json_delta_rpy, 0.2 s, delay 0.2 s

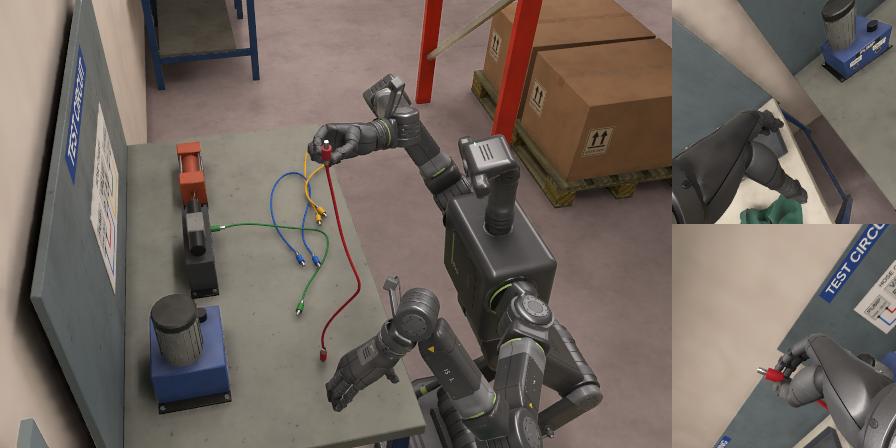R 448 69 1527, 49 86 13, 87 -50 0, 11, tips 14 32 124, 23 59 126, 6 56 125, -10 43 56, -22 42 51. L 435 352 1191, -12 0 -99, -99 0 12, 96, tips 15 12 123, 21 -106 124, 4 -106 125, -13 -107 122, -28 -104 102. Base. Camera 656 1050 2264, -17 -72 -67, -98 22 1

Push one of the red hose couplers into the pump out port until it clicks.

{"right": {"position": {"x": -0.4, "y": 0.0, "z": 0.1}, "grip": 0.00, "thumb": {"thumb_x": -1.3, "thumb_y": -0.8, "thumb_z": 0.9}}, "base": {"forward": 2.8, "left": 0.6, "turn_left": 0.0}}
